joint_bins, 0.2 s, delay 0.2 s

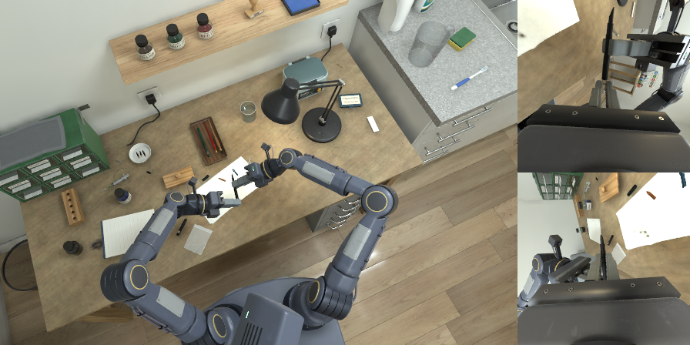R joints 30 47 55 91 3 47 9, 510 -7 167, 2 87 -50, 0 -50 -87, 9. L joints 7 28 16 105 42 53 157, 443 10 165, -3 -86 -51, -2 -51 86, 7. Torso joints 394. Base. Camera 27 13 1416, 37 -8 -92, -25 -97 -2

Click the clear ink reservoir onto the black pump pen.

128 128 128 128 128 128 128 0 128 130 128 125 128 129 128 1 128 128 128 128
